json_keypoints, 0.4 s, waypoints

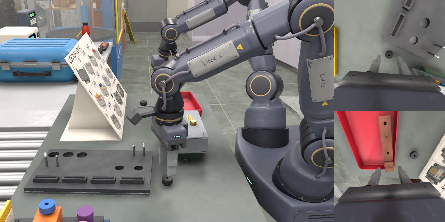R 388 -397 81, 3 -21 -98, 99 15 0, 48. L 435 165 56, 0 0 -100, 26 -97 0, 46. Base. Camera 515 888 505, -10 -92 -39, -100 10 2
{"right": {"points": [384.5, -372.6, 198.1, 354.4, -402.7, 80.8, 421.9, -392.3, 80.7]}, "left": {"points": [434.8, 165.6, 175.8, 443.4, 133.6, 55.9, 426.3, 197.3, 55.8]}, "base": [0.0, 0.0, 0.000]}

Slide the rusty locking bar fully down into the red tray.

{"right": {"points": [385.2, -379.5, 169.9, 355.2, -410.0, 52.7, 422.8, -399.6, 52.7]}, "left": {"points": [435.0, 165.6, 175.8, 443.6, 133.5, 55.8, 426.4, 197.2, 55.7]}, "base": [-0.1, -0.1, 0.000]}
